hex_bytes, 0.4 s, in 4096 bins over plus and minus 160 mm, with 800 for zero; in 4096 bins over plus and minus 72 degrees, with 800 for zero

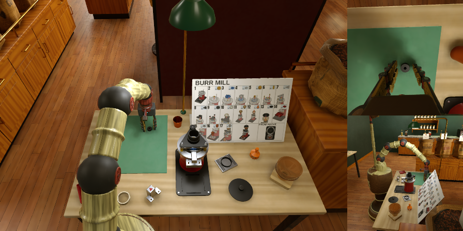R -155 1053 853, 0 100 -1, 100 0 2, 47. Base. Camera 1084, -1 75 67, 100 1 0

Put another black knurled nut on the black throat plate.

8037FE8037F8807800E28800800800
